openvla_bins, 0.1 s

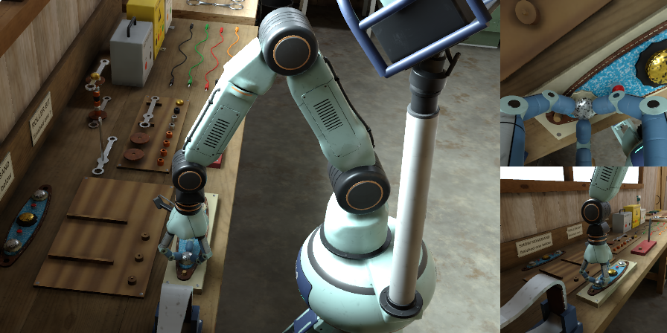R -147 211 1498, -8 81 58, 91 -18 36, 23, tips 0 -19 132, 17 10 133, -17 10 132. Base. Camera 1090, 8 -81 -59

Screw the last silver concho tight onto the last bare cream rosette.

128 128 128 131 98 106 56 128 128 128 128 128 128 128 128 128 128 128 128
